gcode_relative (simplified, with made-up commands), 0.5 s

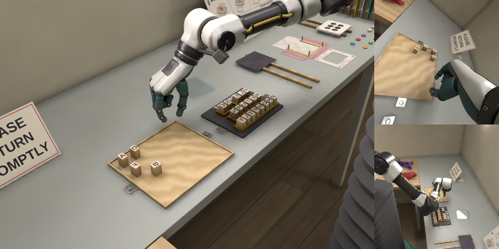R 406 -451 64, 0 1 -100, 99 10 0, 14, tips 15 26 124, 15 68 125, 6 43 74, -10 40 66, -22 39 60. Base. Camera 662 259 604, -31 -74 -60, -91 41 -3

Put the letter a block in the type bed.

G91 G1 X85.0 Y31.3 Z-1.0 A-0.2 B-0.3 C-42.5 S14.4
